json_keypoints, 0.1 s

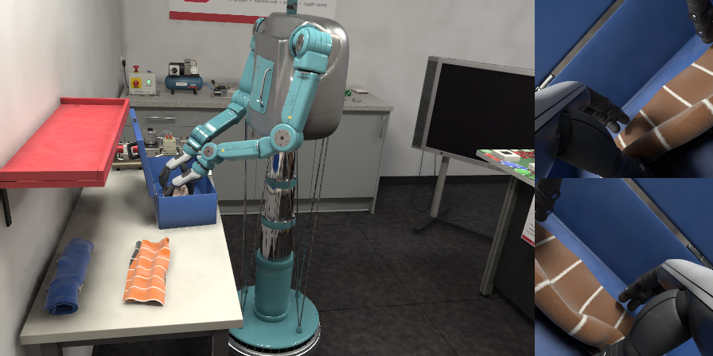R 417 -78 37, 2 1 -100, 100 6 2, 68, tips 15 7 127, 21 90 128, 4 90 128. L 417 90 37, 3 0 -100, -100 5 -3, 61, tips 15 -14 128, 21 -91 128, 4 -90 128. Base. Camera 646 1628 768, -31 -87 -37, -95 31 6
{"right": {"points": [414.1, -78.5, 156.6, 373.1, -80.5, 35.6, 460.9, -74.9, 37.7], "thumb": [14.9, 7.0, 126.8], "index": [21.1, 90.2, 127.8], "middle": [3.7, 89.8, 128.3]}, "left": {"points": [414.0, 90.1, 156.8, 376.6, 92.2, 35.8, 457.6, 87.8, 37.9], "thumb": [15.5, -14.0, 128.0], "index": [21.4, -90.6, 127.9], "middle": [3.7, -89.8, 128.0]}, "base": [0.0, 0.0, 0.000]}

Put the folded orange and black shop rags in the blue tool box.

{"right": {"points": [412.7, -78.6, 156.9, 358.7, -81.4, 35.1, 474.4, -73.9, 38.8], "thumb": [14.8, -11.6, 123.6], "index": [21.1, 105.4, 124.3], "middle": [3.7, 106.8, 125.3]}, "left": {"points": [413.1, 90.0, 157.8, 359.4, 93.2, 35.8, 475.1, 86.9, 39.9], "thumb": [15.5, 12.0, 123.0], "index": [21.4, -105.6, 123.9], "middle": [3.7, -106.8, 125.0]}}
